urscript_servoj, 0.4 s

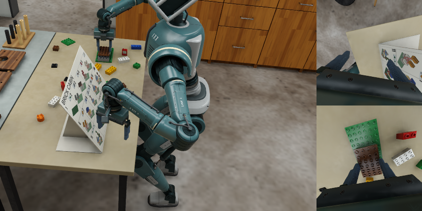R joints 98 67 -110 112 -92 77 131, 412 -315 823, 0 0 -100, -100 -6 0, 56. L joints -47 68 60 134 87 -109 92, 249 419 898, -1 0 -100, 92 -40 -1, 110. Torso joints 313. Base. Camera 117 1310 1802, -3 -76 -64, -99 -4 10
servoj([1.7093, 1.1643, -1.9248, 1.9468, -1.6032, 1.3354, 2.2858]) # right
rq_move(124) # right
servoj([-0.8169, 1.1907, 1.0530, 2.3351, 1.5179, -1.8990, 1.6071]) # left
rq_move(0) # left
set_torso([0.313])
set_base([0.000, 0.000, 0.0000])

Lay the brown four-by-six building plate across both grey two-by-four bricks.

servoj([1.6975, 1.1571, -1.9276, 1.9447, -1.6118, 1.3230, 2.2902]) # right
rq_move(147) # right
servoj([-0.8158, 1.1916, 1.0543, 2.3351, 1.5193, -1.9001, 1.6078]) # left
set_base([0.000, 0.000, -0.0002])
